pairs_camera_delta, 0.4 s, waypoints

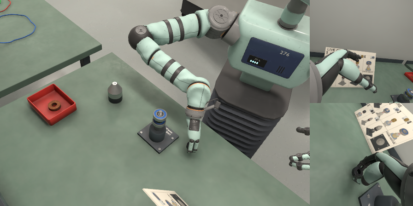R 130 149 918, -8 66 75, -14 74 -66, 25, tips 13 22 104, 20 59 105, 5 59 105. L 314 91 564, -79 2 62, 50 -57 65, 81, tips 13 10 103, 18 -89 104, 3 -89 105. Base. Camera 806, 8 -65 -75

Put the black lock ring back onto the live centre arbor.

R: position x=-8 y=-58 z=-58 rotation rx=+1.9 ry=-11.2 rz=-12.9 grip=-16 thumb thumb_x=+2 thumb_y=+16 thumb_z=-4 index index_x=-1 index_y=-9 index_z=-2 middle middle_x=+0 middle_y=-8 middle_z=-3 | L: position x=+1 y=+0 z=+0
